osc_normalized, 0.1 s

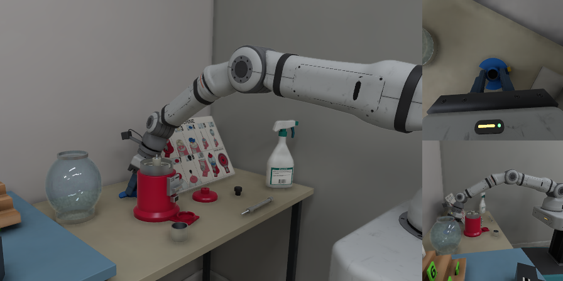R 859 112 22, 32 27 -91, 64 -77 0, 31. Camera -30 579 372, 73 -65 -19, -66 -75 3

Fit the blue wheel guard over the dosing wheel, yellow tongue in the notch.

[-0.003, -0.004, 0.010, 0.000, 0.000, 0.000, 0.59]
